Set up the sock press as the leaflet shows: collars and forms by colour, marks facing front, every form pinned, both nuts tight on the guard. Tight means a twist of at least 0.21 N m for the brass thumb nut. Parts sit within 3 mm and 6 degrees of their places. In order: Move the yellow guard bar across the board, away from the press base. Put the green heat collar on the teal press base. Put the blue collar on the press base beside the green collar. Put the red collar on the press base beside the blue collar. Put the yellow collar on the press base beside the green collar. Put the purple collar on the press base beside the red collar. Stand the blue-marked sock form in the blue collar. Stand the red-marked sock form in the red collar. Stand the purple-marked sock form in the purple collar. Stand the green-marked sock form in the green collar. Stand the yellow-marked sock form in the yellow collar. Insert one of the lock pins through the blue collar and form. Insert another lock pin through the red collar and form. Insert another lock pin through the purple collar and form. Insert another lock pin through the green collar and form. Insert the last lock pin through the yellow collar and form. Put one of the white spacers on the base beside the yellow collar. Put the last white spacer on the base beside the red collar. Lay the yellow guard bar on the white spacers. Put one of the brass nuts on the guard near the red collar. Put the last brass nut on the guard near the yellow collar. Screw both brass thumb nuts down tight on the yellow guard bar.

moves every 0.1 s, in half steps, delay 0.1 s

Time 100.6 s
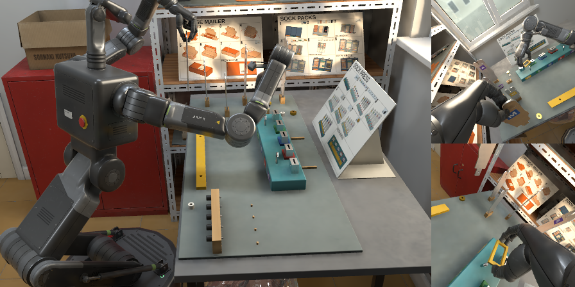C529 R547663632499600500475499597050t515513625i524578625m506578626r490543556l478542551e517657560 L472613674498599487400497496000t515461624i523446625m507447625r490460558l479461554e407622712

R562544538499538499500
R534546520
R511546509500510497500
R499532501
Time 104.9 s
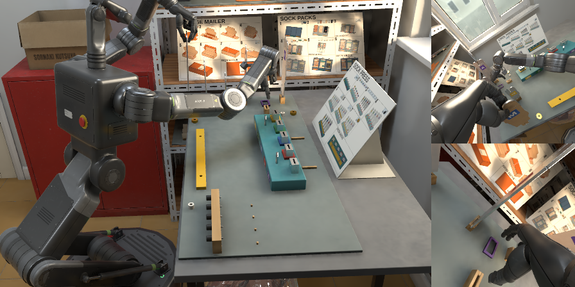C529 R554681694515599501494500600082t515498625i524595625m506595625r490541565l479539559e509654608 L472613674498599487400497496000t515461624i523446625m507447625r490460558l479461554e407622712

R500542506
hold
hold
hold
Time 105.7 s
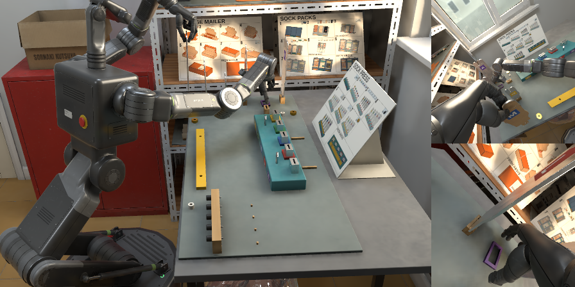C529 R554689699517599502494499600080t515499625i524594625m506594625r490540566l479539560e507656612 L472613674498599487400497496000t515461624i523446625m507447625r490460558l479461554e407622712

R499522499t500510500i500489500m500488500
R497518500t500510500i500490500m500494500
R497514500t500509500i500495500m500495500
Rt500498500i500499500m500499500
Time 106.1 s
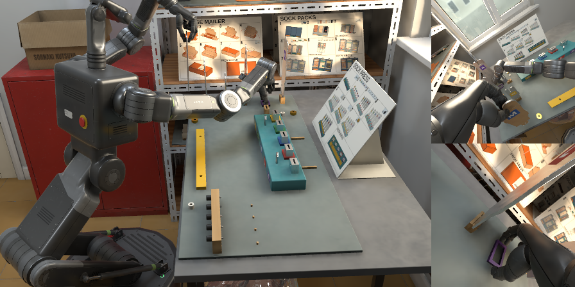C529 R554693699517598502494499600055t515510625i524581626m506580625r490540566l479539560e506658611 L472613674498599487400497496000t515461624i523446625m507447625r490460558l479461554e407622712

Rt501505499i500497499m500497499r500500499l500501499
Rt501513499i499493499m500494499r500500497l501500497
Rt502519498i499491499m500492499
R497504497m500493499r500500497l501501497
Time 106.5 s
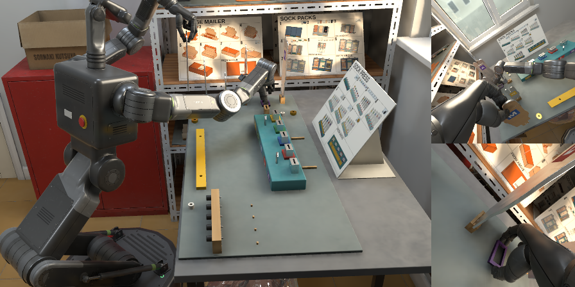C529 R554694699518598503494498600052t515511624i524578625m506577625r490540565l479539559e506659612 L472613674498599487400497496000t515461624i523446625m507447625r490460558l479461554e407622712

Rt502521497i500490499m500491498r500500497l501501497
hold
Rr500500497l500500498
Rt502520497l500500498
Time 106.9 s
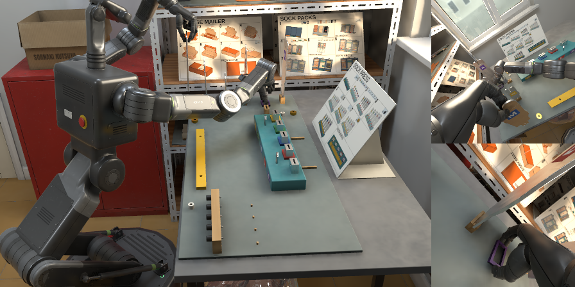C529 R554694699518598503494498600050t515512624i524578625m507577625r490540561l479540555e506659612 L472613674498599487400497496000t515461624i523446625m507447625r490460558l479461554e407622712

Rr500501497l500500498
hold
R497490497l500501498
R497464497
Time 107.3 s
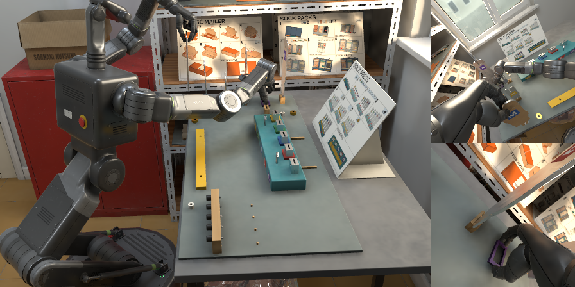C529 R554694699518598503494498600050t515512624i524578625m507577625r490540558l479540553e506659612 L472613674498599487400497496000t515461624i523446625m507447625r490460558l479461554e407622712

R496432482500496500500i499489498r499501499
R495408455500488500500e526472461
R495400426500482500500
R497400411499478499500r500501499l500501499
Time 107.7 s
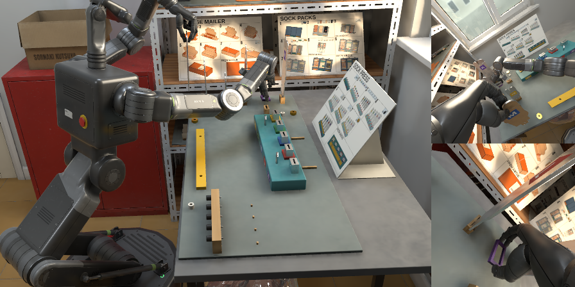C529 R554684696517598503491498600049t515513624i524578625m507575625r490541557l478541551e509656609 L472613675498599487400497496000t515461624i523446625m507447625r490460558l479461554e407622712

R498402409500476500500
R498404412500476500500
R497418425499478501500
R495434441499482501500
